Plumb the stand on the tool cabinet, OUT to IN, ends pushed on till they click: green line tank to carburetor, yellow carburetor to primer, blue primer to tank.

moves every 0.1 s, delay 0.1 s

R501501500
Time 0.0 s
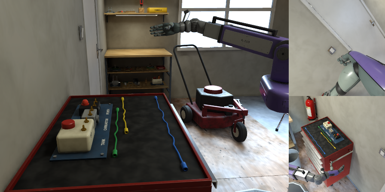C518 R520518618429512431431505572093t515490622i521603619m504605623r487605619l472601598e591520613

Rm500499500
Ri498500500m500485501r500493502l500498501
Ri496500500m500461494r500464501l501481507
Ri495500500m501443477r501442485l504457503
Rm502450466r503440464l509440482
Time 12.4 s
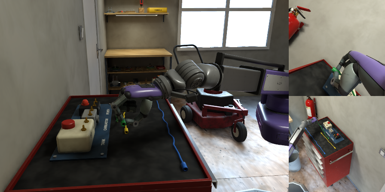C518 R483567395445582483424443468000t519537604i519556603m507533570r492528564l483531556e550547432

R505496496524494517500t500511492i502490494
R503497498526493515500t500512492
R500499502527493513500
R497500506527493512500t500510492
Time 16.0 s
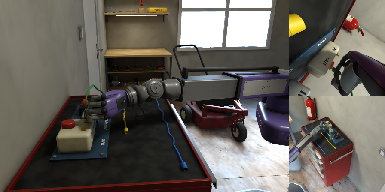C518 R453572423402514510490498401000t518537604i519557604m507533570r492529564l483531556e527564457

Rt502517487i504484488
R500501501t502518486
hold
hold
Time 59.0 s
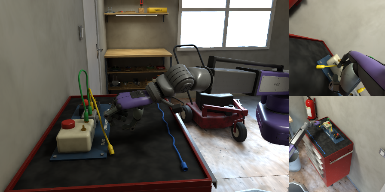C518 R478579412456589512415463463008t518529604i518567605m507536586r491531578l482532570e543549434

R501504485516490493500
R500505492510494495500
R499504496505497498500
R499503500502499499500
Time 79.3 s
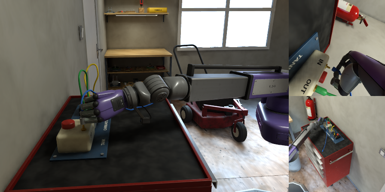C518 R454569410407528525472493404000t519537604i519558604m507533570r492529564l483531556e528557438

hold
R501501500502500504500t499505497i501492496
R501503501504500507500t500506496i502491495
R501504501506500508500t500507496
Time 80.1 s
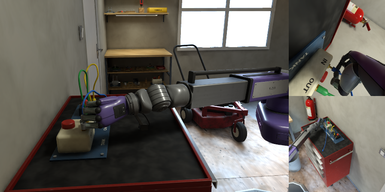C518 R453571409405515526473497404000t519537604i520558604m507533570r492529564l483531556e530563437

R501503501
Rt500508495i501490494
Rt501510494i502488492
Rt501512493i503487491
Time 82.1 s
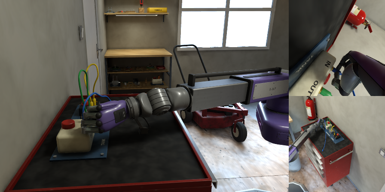C518 R454574409404514526474500404000t517537604i519556603m507533570r492529564l483531556e529566437

R500504501
R500502501
R500500501
R501498502
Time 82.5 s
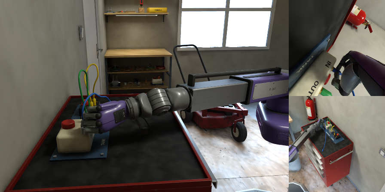C518 R453574409405514526473500404000t517537604i519556603m507533570r492529564l483531556e529566437

R501498502
Ri503485489
Rt501513491i502489493
Rt500508494i501493496m500500499r500500498l501500500
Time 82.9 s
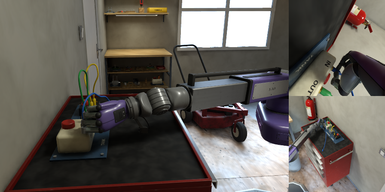C518 R453573409405514526473500404000t519537604i520556603m507533570r492529564l483531556e529565437

hold
Rt500509493i501492495
Rt501511492i502490493r499500499
Rt501513491i503488492l500500501
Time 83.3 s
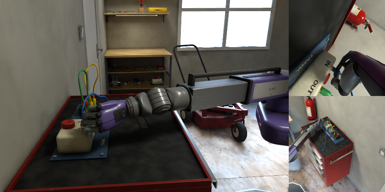C518 R453573409405514526473500404000t519537604i519557603m507532569r492528563l483531556e530565437

Rt501515489i502486490m500500501
R501500501t501517487i502484488
R501498501i503484489
Rt502519486i504483488
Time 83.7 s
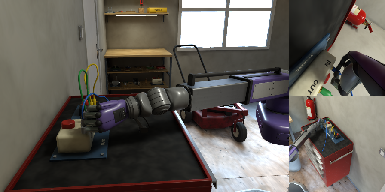C518 R453573410405514526473500404000t519537604i519556603m507532570r492528563l483531556e530565437

R501498500
hold
hold
hold
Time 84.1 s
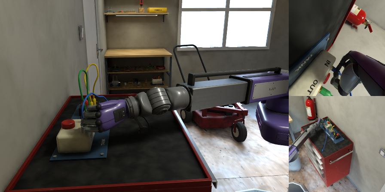C518 R453573409405514526473500404000t520537604i519556603m507532570r492528563l483531556e530565437

R501500501
hold
hold
hold
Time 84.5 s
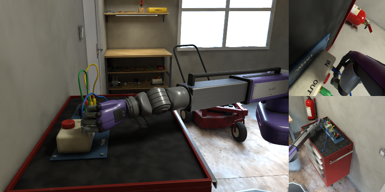C518 R453573409404514526473500404000t520537604i519556603m507532570r492528563l483531556e530565437

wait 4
Rt500518487i503485490
Rt500509495i501493496
R501499501t501500500i500501500r500500499l500500499
R501498501t500499500r500500499l499500500
Rr500500501l500500501
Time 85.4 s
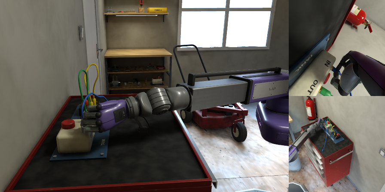C518 R454573409404514526473500404000t519537605i519557603m507532570r492528563l482531556e530565437

Rt500499500i500500499r500500501l501500500
Rt500498500i500502500m500500501l501500501
Rt499494499i499506501m500500503r500500503l500500502
Rt497490500i498510502m500500506r500500505l500500508
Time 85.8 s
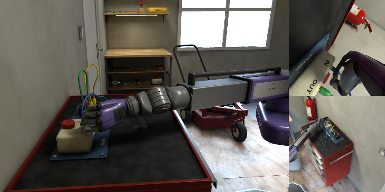C518 R454573410404514526473500404000t520534605i519559603m507532571r492528564l482531556e530564437

Rt498494500i498507501m500502511r500502508l500501510
Rt499499500i499503501r500501506l500500505
Rt500502499l500500505
Ri500499500m500501503r499501503l500500505
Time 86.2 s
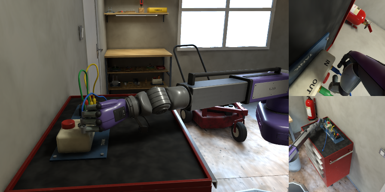C518 R453573410405514526473500404008t518528605i518567605m507534581r492529573l482531565e529564437

Rm499501503r499502504l500501505
R501501500m499501503r500501503l500501502
R503500500m500501503r500501502l501501502
R505500499m500501502
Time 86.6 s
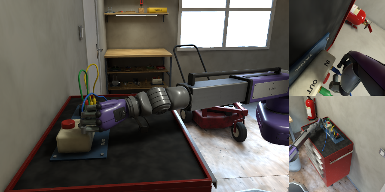C518 R454573409405514526473500404007t518529604i518567605m506535585r491531577l482532569e529565437

R510498500499501499500m500501502
R515498500498501499500
R522497507495502498500
R527497516492504496500
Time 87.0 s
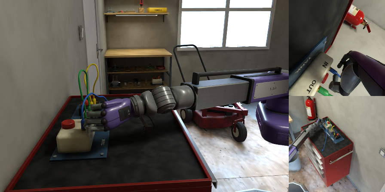C518 R458572409405515527472498404007t518529604i518567605m506536587r491532578l482532570e533564437

R529499529487508493500
R528501541483511490500
R527503549480513489500
R527503553478515489500
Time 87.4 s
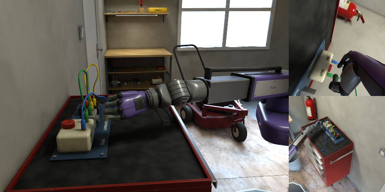C518 R470572423411532533460483410007t518529604i518567605m506536587r491532578l482532570e544561445

R526503553478517489500
R525503552479519488500
R524504550480520489500
R523503549481521489500
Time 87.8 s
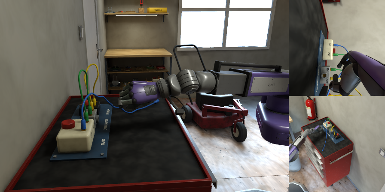C518 R481575445427557539436466431007t518529604i518567605m506536587r491532578l482532570e555558458

R522503548482522489500
R521503545484523489500
R519504543485525490500
R518503541486526490500
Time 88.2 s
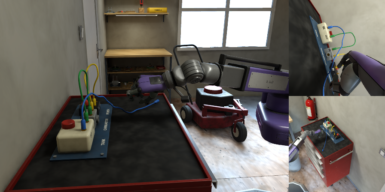C518 R491577464450577541414463464007t518529604i518567605m506536587r491532578l482532570e561553468

R517503539487526490500
R517503539489526490500
R516503538490527490500
R515503536491528490500
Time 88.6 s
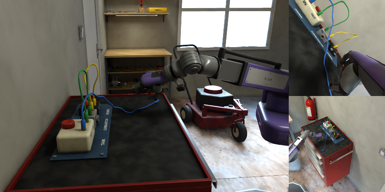C518 R499578480477589539404473505007t518529604i518567605m506536587r491532578l482532570e561548473

R514503535492528490500
R514503534493528490500
R514503533494528490500
R513504532496528491500
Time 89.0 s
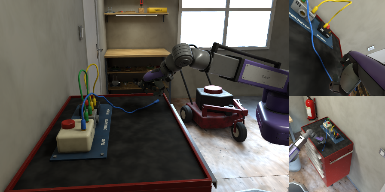C518 R507580494503595531411488545007t518529604i518567605m506536587r491532578l482532570e555543478

R511505528497525492500
R510506523498520493500
R507506516499514494500
R504505510499508496500
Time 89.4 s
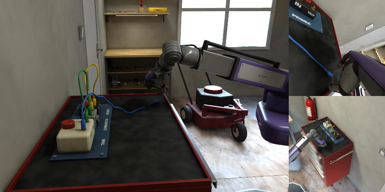C518 R512582504522595522430499571007t518529604i518567605m506536587r491532578l482532570e547541483

R502503505
R502501502500501500500
R501501501
hold
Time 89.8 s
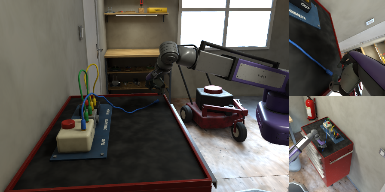C518 R513583506525595521433501575007t518529604i518567605m506536587r491532578l482532570e545541485

hold
hold
R500505501500497500500
R500511503501495499500
R500517504501493499500
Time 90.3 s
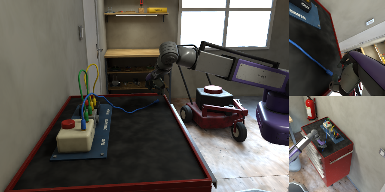C518 R512584506525595521432501574007t518529604i518567605m506536587r491532578l482532570e545542485

R500521505501492499500
R502520505500494499500
R503516504500497500500
R502510503
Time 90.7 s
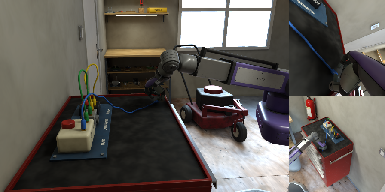C518 R512591508524594525426502567007t518529604i518567605m506536587r491532578l482532570e547549487

R502506502t500502500i500498500
R502504502t500505500i501495499
hold
R501502501i501495499
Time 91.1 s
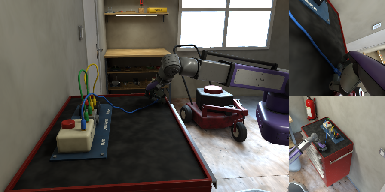C518 R513594509524594525425501566004t518531604i518565605m506536587r491532578l482532570e548552488

Ri501496499
Rt500501500i501496500
R500501500500499500500t500502500i500496500
Ri499500500
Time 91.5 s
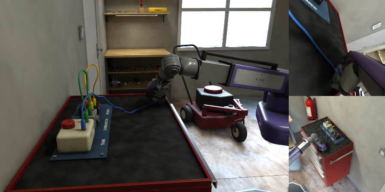C518 R513595509524594525425501566000t518534604i519560604m506536587r491532578l482532570e548552488

R501502500t500504498i500496498m500500498r500499498
Rt501508495i502492495m500498496r500499496l501499497
R501501501t502511493i503488493m500498496
Rm500498496r500499496l502499496
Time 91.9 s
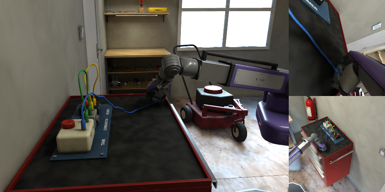C518 R513595509523594525424501565000t517536603i519558603m506535585r492531577l482532569e548552488

R500498501t501510495i502490494m500498496r500499496l502500496
R499494500499501501500t500506497i501494497m500498496r500499496l502500496
R496488499497502504500t500505498i501495498m500499496r500499496l501499496
R491483497494502507500m500499496r500499496l500499496
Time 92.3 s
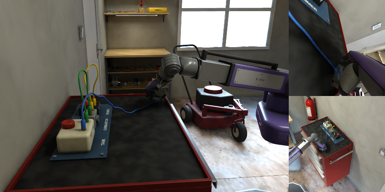C518 R512594508523594525425501566000t518536604i519557603m506533580r492530573l484531563e548551488

R483479494490503512500t500505497m500499496r500499496
R476478491487505517500m500499496r500499496l500500498
R471480488484507521500i501493496m500500496r500499496l501501498
R467482486482507523500t501507495i502492495r500500496
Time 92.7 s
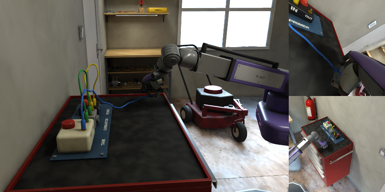C518 R505585505508599511428498569000t518536604i519558604m507532575r492529568l483530559e547543490

R465484486482507524500t501508495i502491495m500500497l500501499
R464487485481507525500t501510494i502490494m500500497r500500497
R464490485481507525500t501511493i501489493m500501498r500500497
R463492485481508525500t501512492i501488492
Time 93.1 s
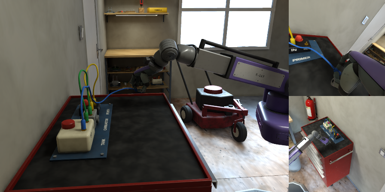C518 R489578498475596487437495578000t518537604i520557604m507532571r492528565l483531557e545541492

R463494485481508525500
R462496485481507525500t502512493
R461498485481507525500
R461500486482507524500
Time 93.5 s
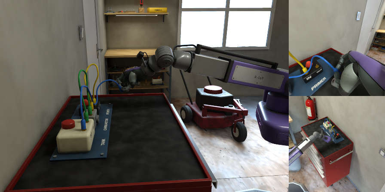C518 R471574491442575468448497585000t517537604i521557603m507533570r492528564l483531557e541547491

R462503487483507523500
R465505489484507522500
R473506491487505518500
R480507493490503513500
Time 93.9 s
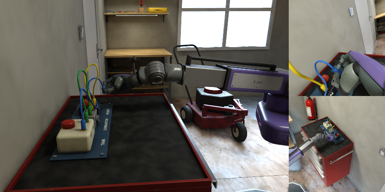C518 R454574485419543460457503590000t517537604i521557603m507533570r492528564l483531557e533559487

R489506497494502507500
R495505499497501504500t503508495i500492495m500500499l501500500
Rt503504497i499495497
R501501501
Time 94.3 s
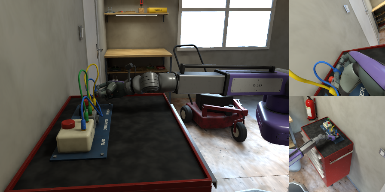C518 R448575483413528459460507591000t517537604i521557603m507533570r492528564l483531557e528566485

hold
hold
hold
R501502500500500501500t500506496
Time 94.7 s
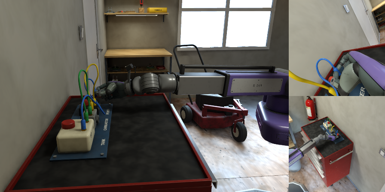C518 R448576483413528459460507591000t519537604i519558604m507533570r492528564l483531556e528566485

R501504500499500503500t500508495i502492495
R501505500499500503500
R501505501499500503500t500509495i501491495
R501504501i501491495
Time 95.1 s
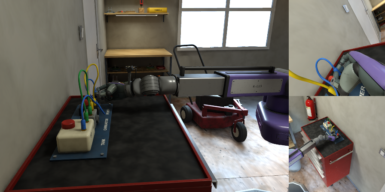C518 R448577483412525459459507591000t519537604i520558603m507533570r492528564l483531556e528568485

R501503501
R501503501
R501503501
hold
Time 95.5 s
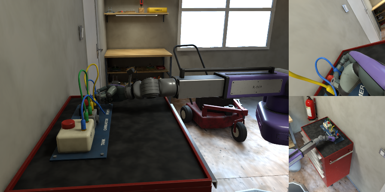C518 R448578483412523459459506591000t518537604i519557603m507533570r492528564l483531556e529570485

Rt501510494
Rt501512493i502489494
Rt501514491i502488492
Rt501516490i503486491
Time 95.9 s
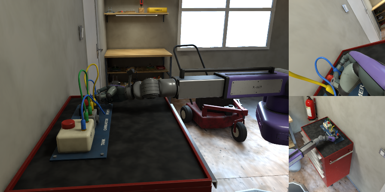C518 R448579483412523459459506591000t519537604i519557603m507533570r492528564l483531556e529571485

R501501500t501518488i503485490
Rt501516489i502487491
Rt502518488i503485490
Rt502519486i503484488
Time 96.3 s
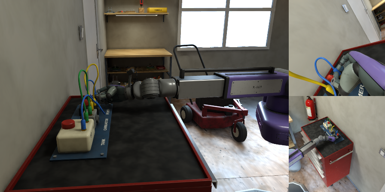C518 R448579483412523459459506591000t518537604i520557603m507533570r492528564l483531556e529571485

R501503501
R501505501
R500506501
R500507500499501500500
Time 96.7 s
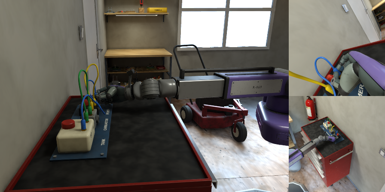C518 R448579483412523459459506591000t519537604i520557603m507533570r492528564l483531556e529571485

R501507500
R500508500500500500500
R500509500
R500509500
